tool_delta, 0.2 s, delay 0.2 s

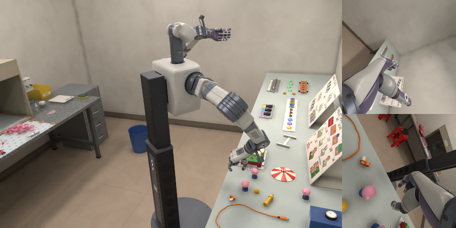R 269 905 1236, 4 96 29, -100 3 4, 30, tips 15 16 124, 15 78 125, 6 44 74, -10 40 66, -21 39 60. L 357 329 1957, 99 -3 -14, -14 -36 -92, 96, tips 15 12 123, 21 -106 124, 4 -106 125, -13 -107 122, -28 -104 102. Base. Camera 990, -3 42 91, 100 8 0

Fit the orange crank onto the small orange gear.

R572542483526474557501t500500500i500500500m500500500r500500500l500500499 L500500500500500500500 B500500500
